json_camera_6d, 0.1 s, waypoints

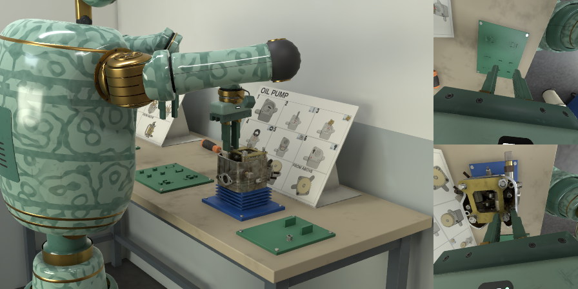R 37 2 1668, 0 96 26, -71 18 -68, 21. L -142 -89 1853, -1 96 27, -81 14 -56, 30. Base. Camera 606, 1 -97 -26
{"right": {"position": [0.037, 0.002, 1.668], "rotation": [0.704, 0.188, -0.685, -0.710, 0.185, -0.680], "gripper": 0.021}, "left": {"position": [-0.142, -0.089, 1.853], "rotation": [0.582, 0.223, -0.782, -0.813, 0.144, -0.564], "gripper": 0.030}, "base": [0.000, 0.000, 0.000]}

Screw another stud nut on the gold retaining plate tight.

{"right": {"position": [0.037, 0.002, 1.668], "rotation": [0.704, 0.188, -0.685, -0.710, 0.184, -0.680], "gripper": 0.000}, "left": {"position": [-0.142, -0.088, 1.854], "rotation": [0.583, 0.221, -0.782, -0.813, 0.145, -0.564], "gripper": 0.030}, "base": [0.000, 0.000, 0.000]}
